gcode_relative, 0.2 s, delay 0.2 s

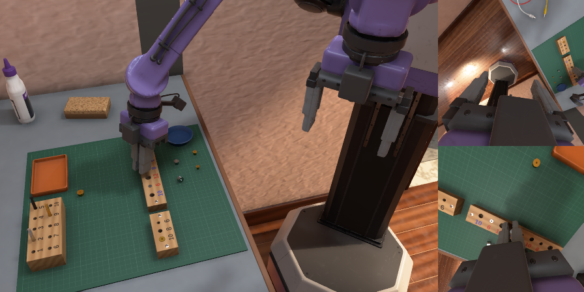R 526 -442 42, 20 -3 -98, -15 -99 0, 9. L 547 -44 318, 0 0 -100, 0 -100 0, 94. Camera 1012 8 675, -66 -35 -67, -48 88 1

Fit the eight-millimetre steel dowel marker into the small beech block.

T1 G91 G1 X0.0 Y-0.1 Z0.3 A0.0 B0.0 C0.0 S6.8
